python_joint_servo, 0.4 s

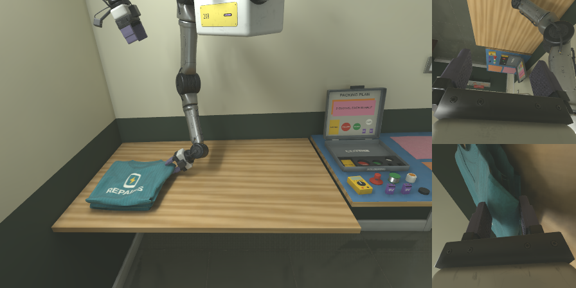R joints 5 10 -81 40 -44 -75 59, 248 -232 831, 65 -57 -50, -38 33 -87, 46. L joints 94 -15 -91 85 112 -99 60, 321 -181 1438, -25 23 -94, -66 -75 0, 94. Torso joints 723. Base. Camera 687 778 1497, -52 -72 -46, -79 60 -6
right.servo_j([0.092, 0.174, -1.412, 0.705, -0.761, -1.315, 1.032])
right.gripper.move(0.046)
left.servo_j([1.647, -0.266, -1.586, 1.485, 1.946, -1.725, 1.045])
left.gripper.move(0.094)
torso.move(0.723)
base.move(0.000, 0.000, 0.000)

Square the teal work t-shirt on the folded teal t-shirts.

right.servo_j([0.083, 0.210, -1.407, 0.797, -0.757, -1.353, 0.994])
right.gripper.move(0.035)
